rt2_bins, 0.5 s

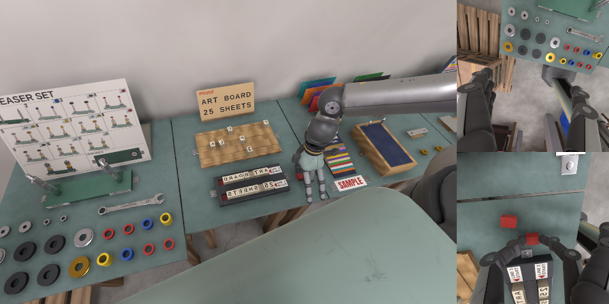R 336 -402 847, -8 1 -100, -98 16 8, 18, tips 0 -19 145, 23 102 129, 0 17 147, -23 102 129. L 347 443 1177, 0 0 -100, 0 -100 0, 126, tips 0 76 145, 23 -74 147, 0 -74 147, -23 -74 147. Base. Head -23 56. Camera 118 -28 1510, 51 -22 -83, -39 -92 0

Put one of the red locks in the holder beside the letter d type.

0 129 132 158 128 128 128 251 128 133 126 128 121 134 128 122 126 128 121 134 128 128 128 128 128 128 0 128 128 128 128 128 128 128 128 128 128 128 128 128 128 128 128 128
